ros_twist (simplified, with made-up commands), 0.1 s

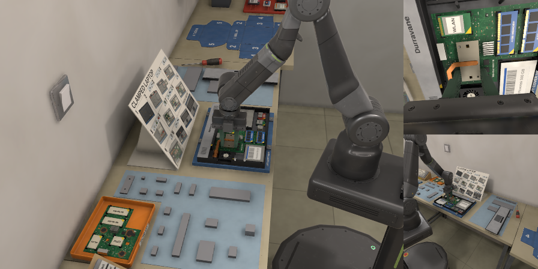R 461 104 840, 0 0 -100, -95 -32 0, 35. Base. Camera -28 1139 1744, 40 -69 -60, -87 -48 -2

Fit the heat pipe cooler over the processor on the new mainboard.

twist: {linear: {x: -0.002, y: -0.001, z: 0.006}, angular: {x: 0.03, y: -0.05, z: -0.09}}
gripper: {position: 0.045}
cmd_vel: {linear: {x: 0.000, y: 0.000}, angular: {z: 0.00}}
